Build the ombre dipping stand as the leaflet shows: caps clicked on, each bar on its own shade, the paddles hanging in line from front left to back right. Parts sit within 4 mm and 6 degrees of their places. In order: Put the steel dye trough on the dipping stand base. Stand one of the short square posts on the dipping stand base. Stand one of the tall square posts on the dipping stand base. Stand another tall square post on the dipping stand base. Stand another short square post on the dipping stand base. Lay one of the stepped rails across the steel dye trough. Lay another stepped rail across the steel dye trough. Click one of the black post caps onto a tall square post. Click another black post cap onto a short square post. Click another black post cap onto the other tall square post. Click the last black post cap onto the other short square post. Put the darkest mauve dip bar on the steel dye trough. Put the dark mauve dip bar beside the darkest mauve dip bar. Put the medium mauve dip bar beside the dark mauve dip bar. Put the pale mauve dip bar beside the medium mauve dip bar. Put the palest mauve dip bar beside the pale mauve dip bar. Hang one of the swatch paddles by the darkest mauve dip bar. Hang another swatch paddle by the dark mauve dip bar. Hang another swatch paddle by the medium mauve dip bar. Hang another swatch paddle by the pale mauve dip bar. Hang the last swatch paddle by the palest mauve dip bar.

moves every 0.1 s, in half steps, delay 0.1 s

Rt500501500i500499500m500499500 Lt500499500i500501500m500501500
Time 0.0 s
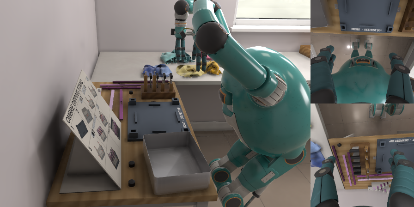C527 R535603600500600500506500400126t500425646i512574647m488574647e584554655 L547589526499600500493500600126t500575645i512426647m488426647e543548453

Rt500509500i500491500m500491500 L498504490t500491500i500509500m500509500
Rt500512500i500488500m500488500 L496510473t500488500i500512500m500512500
Rt500511500i500489500m500489500 L490520448500498500500t500489500i500511500m500511500
Rt500508499i500490499m500490499 L486528426t500492500i500511500m500511500
Rt500507500i500489500m500489500 L483534413500498500500t500493500i500511500m500511500
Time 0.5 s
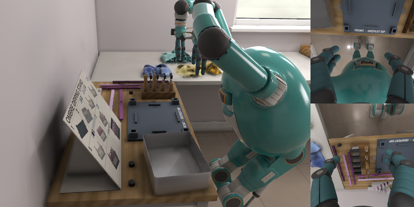C527 R535603600500600500506500400106t500437646i512561647m488561647e584554655 L545592518499600500492500600107t500563646i512439647m488439647e544551447

Rt500506500i500489500m500489500 L482536406500496500500t500494500i500511500m500511500e534536410
Rt500506500i500488500m500488500 L483538404t500494500i500511500m500511500
Rt500507500i500489500m500489500 L483538404498498499500t500494500i500511500m500511500
Rt500508500i500489500m500489500 L482538403498498499500t500493500i500511500m500511500
Rt500508500i500488500m500488500 L482538402t500492500i500511500m500511500
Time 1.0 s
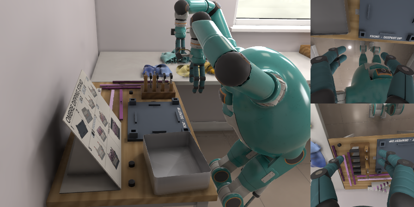C527 R535603600500600500506500400080t500447646i512544647m488544647e584554655 L541603492500600500490500599081t500553646i512455647m488455647e553562423

Rt500509500i500488500m500488500 L482538402497496501500t500491500i500512500m500512500e573534431
Rt500509500i500488500m500488500 L482536403t500491500i500512500m500512500
Rt500509500i500488500m500488500 L482536403500496500500t500491500i500512500m500512500
Rt500511500i500487500m500487500 L482538403t500491500i500513500m500513500
Rt500512500i500487500m500487500 L482538403497498501500t500489500i500513500m500513500
